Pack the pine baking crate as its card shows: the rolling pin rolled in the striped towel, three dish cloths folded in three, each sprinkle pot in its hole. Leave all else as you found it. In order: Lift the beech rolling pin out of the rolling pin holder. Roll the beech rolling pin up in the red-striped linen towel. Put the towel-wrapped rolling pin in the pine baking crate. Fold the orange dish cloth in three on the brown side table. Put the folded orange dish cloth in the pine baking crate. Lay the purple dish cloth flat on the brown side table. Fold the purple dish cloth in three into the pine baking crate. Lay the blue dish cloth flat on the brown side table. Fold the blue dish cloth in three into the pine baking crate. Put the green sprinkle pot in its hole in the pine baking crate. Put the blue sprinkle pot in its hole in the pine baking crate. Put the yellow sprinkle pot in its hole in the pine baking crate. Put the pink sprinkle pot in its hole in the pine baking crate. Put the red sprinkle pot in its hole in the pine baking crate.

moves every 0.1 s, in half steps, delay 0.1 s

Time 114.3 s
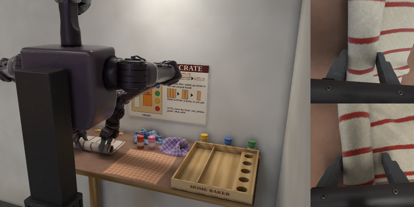C516 R435665601467594512538501593063e514561563 L406666611517589543534454582045e326562593

R503498503 L503498503472500511500
R503498503 L503498501468500513500
R503498503 L501498502467498513500
R503498503 L501498502467498513500
R503498501 L500498500468500513500
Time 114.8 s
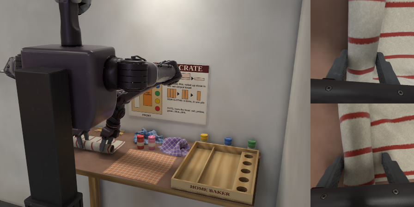C516 R435665602467594512538501593063e514561563 L406666612506599516537483591044e335562600

R503498501 L502498499468500513500
R503498501 L503498501468500513500
R503500501 L503498501468500513500
R503500503 L502498499468500513500e560500526
R503498503 L502498499468500513500e566494525
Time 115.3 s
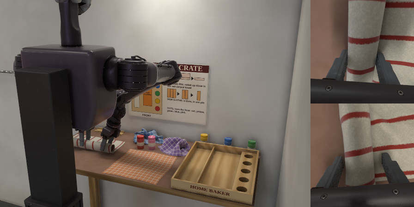C516 R436665603467594512538501593063e514561563 L407666613494599484537517591044e347562606

L502498499468500513500e574494524
R503498501 L502498499468500513500e582494521
R503500503 L502498499470500512500e584498516
L502498499478500509500
R500498500 L502498499487500505500e549500504
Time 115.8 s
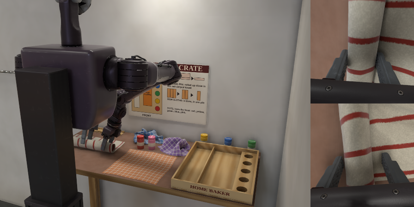C516 R436665605467594512538501593063e514561563 L407665614482588456533547582044e367560612

L499498498494500502500
hold
hold
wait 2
L501498497500500500517
hold
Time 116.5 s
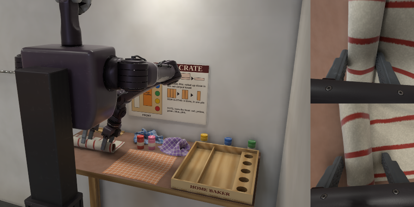C516 R436665605467594512538501593063e514561563 L407665614481586452532551580044e373560612

hold
hold
hold
R501500497
hold
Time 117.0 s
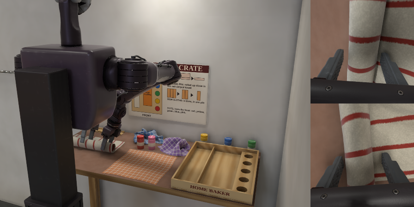C516 R436665605467594512538501593063e514561563 L407665614481586452532551580060e373560612

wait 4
L500498500
L501494502504500499500
L503486503507500497500e489482500
L503480503511500496500
L500484500520500492500
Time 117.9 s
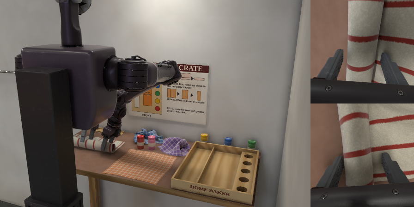C516 R436665605467594512538501593063e514561563 L408664615482587455533549581061e371558613

L499490498528500489500
L499490496532500487500
L500492496532500489500
L501494493532500489500
L501494493532500487500
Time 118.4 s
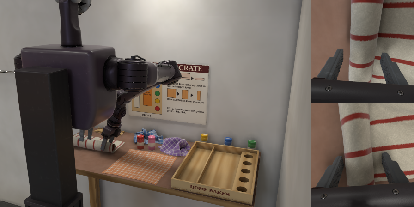C516 R436665605467594512538501593063e514561563 L407661615491597478537523590061e355553610

L500496494532500487500
L498498494532500487500
L499500492532500487500e463498483
L499502492532500489500
L500502494532500489500
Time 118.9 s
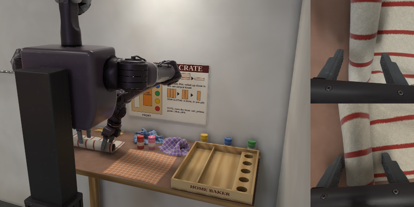C516 R436665605467594512538501593063e514561563 L407660614504600509537490592061e341552605

L499504492530500488500
L500506494532500487500e459522473
L502506499532500487500e459530467
L503510503524500490500
L504514505517500493500e485522484
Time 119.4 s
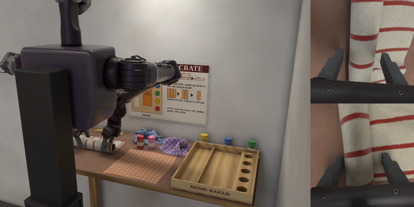C516 R436665605467594512538501593063e514561563 L407662613515591538534459585061e331557598

L503514507512500497500e492520490
L502512506e496516495
L503506501504500499500
hold
R501498497
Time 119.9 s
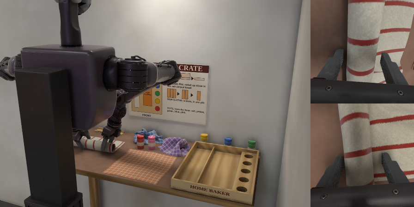C516 R436665605467594512538501593063e514561563 L407665615518587546533450580061e328562595

hold
L501500497498502501495
R501498497501498497500
R500498496 L500500496496500501500
hold
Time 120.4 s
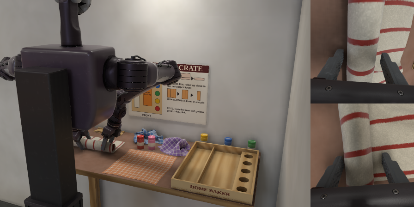C516 R436665605468594512537501593063e514561563 L408665615518587546533451580061e328561595

L499498498500500500495
hold
L502498499500500500495
L504500499494500502500
R502498499 L504500499489500504495
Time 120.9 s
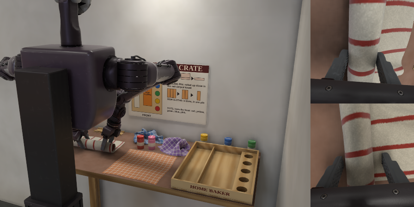C516 R436665605468594512537500593063e513560563 L407665615518588545533452581046e328561595

R503498501 L503498501481500507500
R503500503 L503498501472500511500
R503500503 L503500501468500513500
R503498503 L503498501467500513495
R503498503 L502498499467500513500
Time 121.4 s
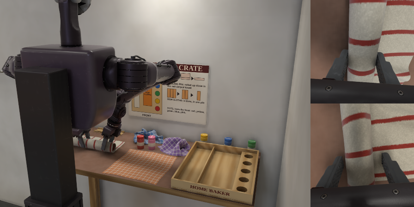C516 R437665605468594512537500593063e513560564 L408665616510596525536473589044e335561600

R503498501 L502498499468500513500
R503498501 L500498500468500513500e547492526
R503498501 L500498500468500513500
R503498501 L503498501468500513500
R501498502 L503498501468500513500
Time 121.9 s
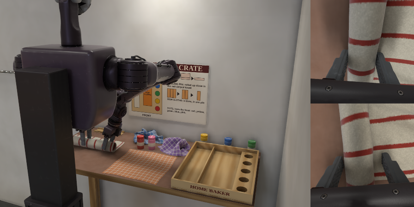C516 R437665607468594512537500593063e513560564 L408665617497600493538507592044e347559607

R501498504 L502500499468500513500e569502522
R503498503 L502500499468500511500e581496524
R503498503 L502500499467500513500e591500517
L502500499468502513500e594504510
R503498501 L502498499478500509500
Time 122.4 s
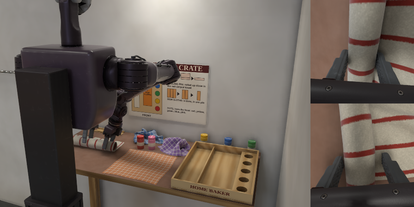C516 R438665608468594512537500593063e513560564 L408665618485591462534541585044e367559612

L501498497489500504500e548504502
L500500496494500502500
hold
hold
R501500497
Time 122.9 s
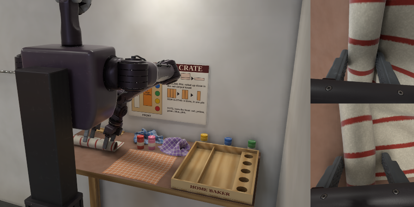C516 R438665609468594512537500593063e513560564 L409665618481585451532552579044e378560613

hold
hold
hold
R500498496
hold
hold
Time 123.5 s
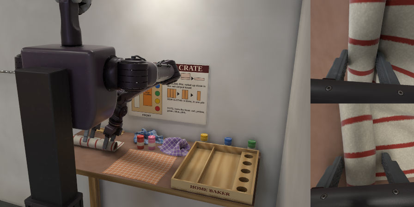C516 R438665609468594512537500593063e513560564 L409665618481585452532552579044e378560613

hold
L500498496500500500517
hold
hold
hold
L500504500
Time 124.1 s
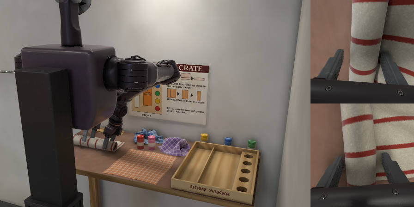C516 R438665608468594512537500593063e513560564 L409665618481585452532552579061e377559613

L500504500
hold
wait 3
L500502500502500499500
L501496502504500499500
L502490506507500497500
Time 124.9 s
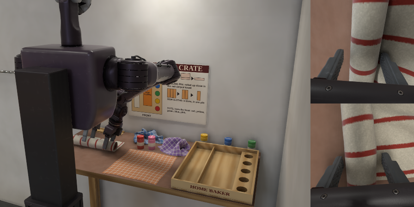C516 R438665608468594512537500593063e513560564 L409665618481586452532552579061e377559613

L502484506511500496500
L501484502517500493500
L499486498526500490500
L499490496530500490500
L500490496532500489500
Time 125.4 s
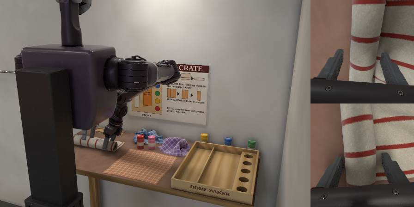C516 R438665609468594512537500593063e513560564 L409661619487594467535535587061e366555612

L500494494532500487500
L500494496532500487500
L500496494532500487500e455488486
L500496494532500487500
L500498494532500487500
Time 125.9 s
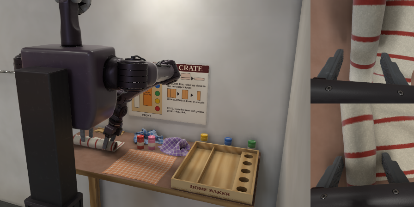C516 R438665609468594512537500593063e513560564 L409660619499600497538503593061e349551608

L499500492532500489500
L498502490530500490500
L501504491530500488500
L502506495532500487500e457530474
L501506497532500487500
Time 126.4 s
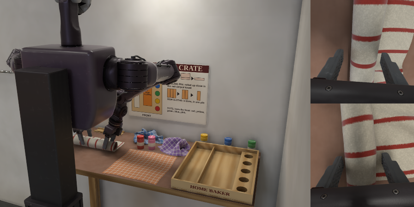C516 R438665609468594512537500593063e513560564 L409661617511596527536471589061e338553603

R501498497 L500508500528500489500
L502512506520500492500e485518484
L504514505514500497500e492522490
L504512505510500498500e494522491
L501508504506500498500
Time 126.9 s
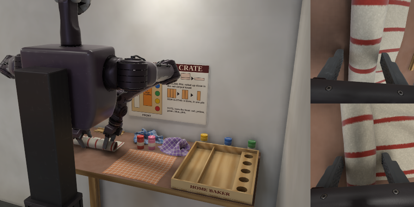C516 R438665609468594512537500593063e513560564 L409664618518587545533451581061e331560597

hold
hold
hold
L504500499498500501495
R499500498501502502500 L504500499496500501500
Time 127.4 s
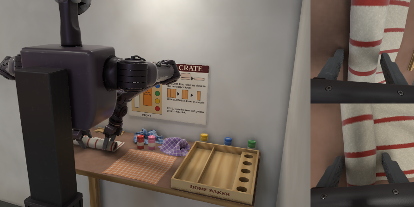C516 R438665609468594512537500593063e513560564 L409665619518587546532450580061e330561596

L504500499
hold
L501500497500500500495
hold
L503498497496500501495
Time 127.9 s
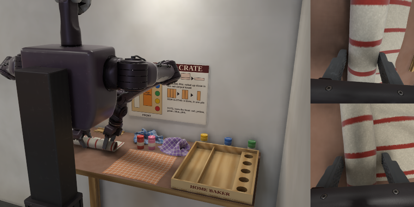C516 R438665609468594513538500593063e513561564 L409666619518588545533452581051e331561597

R504498499 L504498499489500504500
R504498500 L504500499480502508495
R503498503 L503500501472502511500
R503500503 L503498501467500513500
R503500503 L502498499467498513500
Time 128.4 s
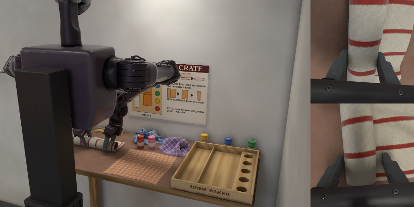C516 R438665609468594513538500593063e513561564 L410665620512595529536469588045e335560600

R503498501 L502500499467500513495
R501498502 L500498500467500513500
R501498502 L500498500468500513500
R503498501 L503498501468500513500e555498523
R503498501 L503498501468500513500
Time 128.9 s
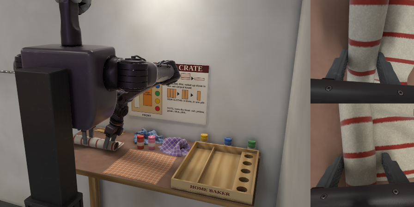C516 R439665611468594513538500593063e513561564 L410665621499600497537503593045e347560607

R503498503 L502498499468500513500
R503498501 L502500499468500511500e570500519
R503498501 L502500499468500511500e586494521
R503498503 L500500500468502513500
R503498503 L502500499470502512500e600508507
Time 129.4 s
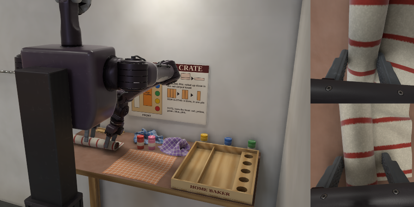C516 R439665612468594513538500593063e513561564 L410665622487593466535537586045e365559612

L502498499478500509500
R502500499 L501498497487500505500
L500498496494500502500e533504497
hold
hold
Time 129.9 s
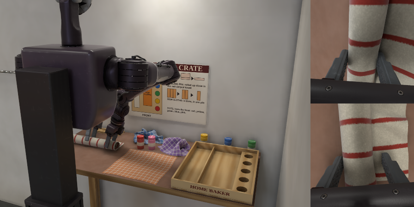C516 R440665613468594513538500593063e512561564 L410665622481586452532552579045e382560612

hold
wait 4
L498498494500500500516
hold
hold
L500498496
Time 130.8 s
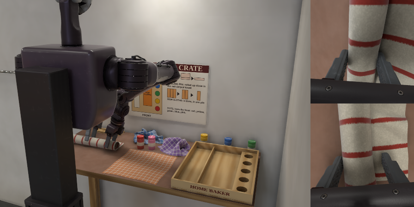C516 R440665613468594513538500593063e512561564 L410665622481586452532551579045e381560612

hold
hold
hold
R499498498
hold
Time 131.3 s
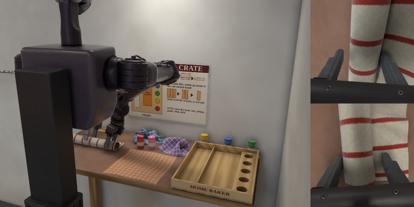C516 R439665613468594513538500593063e512561564 L410665622481586452532552579061e381560612

hold
L500500500
L501496502502500499500
L501490502506500498500
R501498497 L501484502511500496500
L499482503517500495500
L500486500525500492500
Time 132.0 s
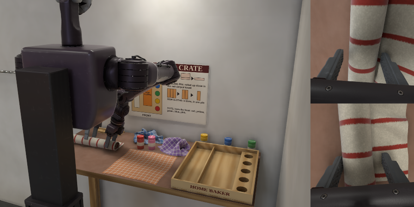C516 R440665613468594513538500593063e512561564 L411663623483588456533547581061e377557613

L500490496530500488500
L500492494532500487500
L500492494532498487500
L500494494532500487500
L500496494532500489500
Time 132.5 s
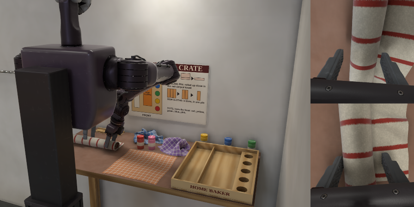C516 R439665613468594513538500593063e512561564 L410661623493598482537520591061e358552611

L500496494532500489500
L500498494532500487500e457496485
L499500492532500487500
L499502492532500487500
L499504492530500488500
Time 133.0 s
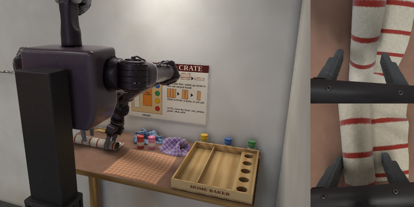C516 R439665613468594513538500593063e512561564 L410660622505599513537487592061e344551606

L500506494532500487500e462524476
Re494496502 L501506497532500489500
L503508501527500491500e471526481
L504512505520500492500e476526484
L502516506513500495500e487524488
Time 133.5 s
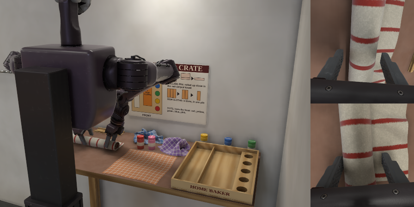C516 R439665613468594513538500593063e512560564 L410662621516590540534457584061e335556600

L504512505509500496500e495518493
L503506503e499512496
L500502500
hold
hold
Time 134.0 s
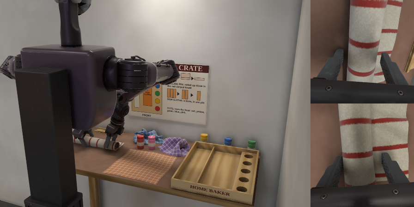C516 R439665613468594513538500593063e512560564 L410665623518587546532450581061e332561598

hold
L503500497503500501495
R500498496 L504500499
L504500499
R501498497501500497500 L504500499500502500495
hold
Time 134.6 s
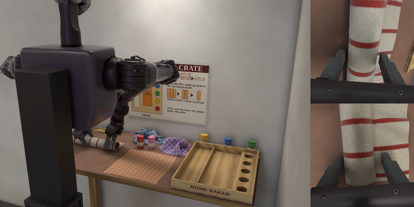C516 R439665612468594513538500593063e512560564 L410665623518586547532450580056e333561599

R500498496500500500500 L501498497500500500495
R501500497 L501498497496500501500
L501498497491500504495
R502498499 L502498499481500507500
R503498501 L502498499474500510500
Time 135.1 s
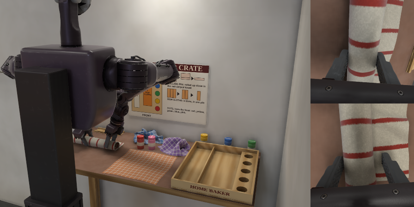C516 R439665613469594513538500593063e512560564 L411665623517588544534453582045e333561599

R503498501 L502498499470500512500
R502498499 L502498499468500513495
R502498499 L501496497468500513500
R502498499 L501496497470500512500
R502498499 L502498499472500511500
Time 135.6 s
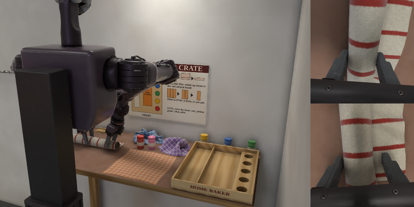C516 R440665613469594513538500593063e512560564 L411665623506598517537482591045e342559605

R502498499 L500498500470500512500
R503498501 L499498498470500512500e554496521
L501498497470500512500
R502498499 L502498499470500512500
R503498501 L501498497470498512500
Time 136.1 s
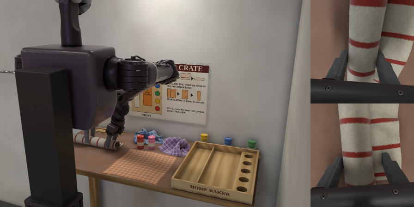C516 R440665614469594513538500593063e512560564 L411665624495599488538513592045e355558610

L501500497470500512500e576506513
R500498500 L501500497470500512500e591502513
R502498499 L499500496470500512500e597506506
R503498501 L499500498472500511500
L501500497480500508500e588518493
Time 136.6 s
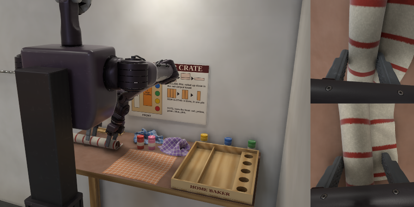C516 R440665615469594513538500593063e511560565 L411665624483590459534544583045e376560613

L500500496489500504500
L500500496494500502500
hold
hold
hold
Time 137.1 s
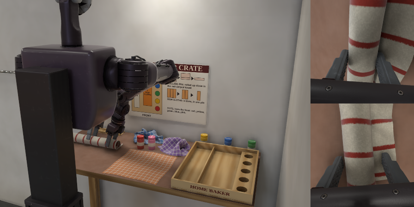C516 R440665615469594513538500593063e511560565 L412665625480584450531554578045e389562611

L498500494500500500515
hold
hold
hold
hold
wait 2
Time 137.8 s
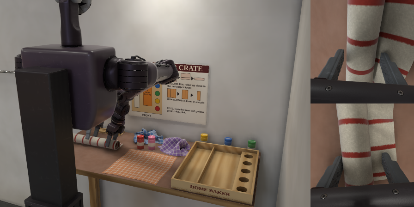C516 R440665615469594513538500593063e511560565 L411664625480584450531554578059e388562611

hold
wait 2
L499500498502502499500
L500496500503502497500e501490502
L499490503507500495500e483478505
L499484503515500494500
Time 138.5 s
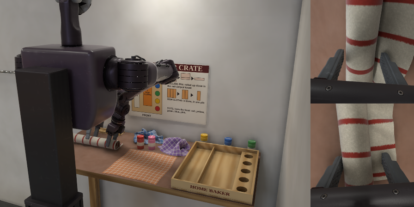C516 R440665615469594513538500593063e511560565 L412664625480585451532553578060e388561611

L498484501522500491500
L499486498528500489500
L500490496532500489500
L500492496532500489500
L500494494532500487500
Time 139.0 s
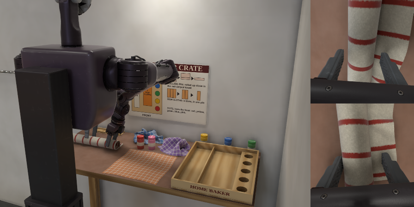C516 R440665615469594513538500593063e511560565 L411661626489596473537529589060e368553613

L500494494533500487500
L500496494533498487500
L500498494532500487500
L499498492532500487500
L499500492532500487500e460500486
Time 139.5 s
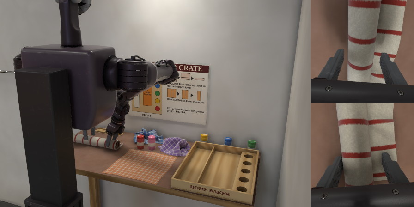C516 R440665615469594513538500593063e511560565 L411660625502600504538495592060e350550609

L499502492532500487500e461506483
L501502493533500487500e461516479
L501504493534500488500e459526480
L500506496532500489500e458534476
L503508501528500489500
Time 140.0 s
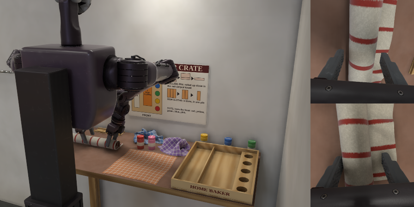C516 R440665615469594513538500593063e511560565 L411661623514593535535463586060e338553603

L504512505522500491500e478526483
L503514507517500493500e486524486
L500512506509500496500e494520490
L503508503506500498500e499514496
hold
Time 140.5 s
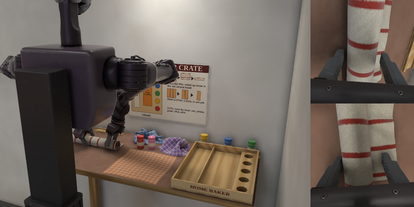C516 R440665615469594513538500593063e511560565 L411665625520585549532447579060e332560598

hold
hold
L502502499500500500495
R503500497501498502500 L504502500
hold
L504502500500500500500
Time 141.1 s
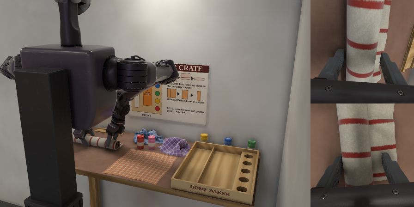C516 R440665615468594513537500593063e511560564 L411665625520585549532447579057e332561598

L502500499499500503495
L502500499
L502498499496500501495
L503498497490500502500
R500498500 L504498499481500506495
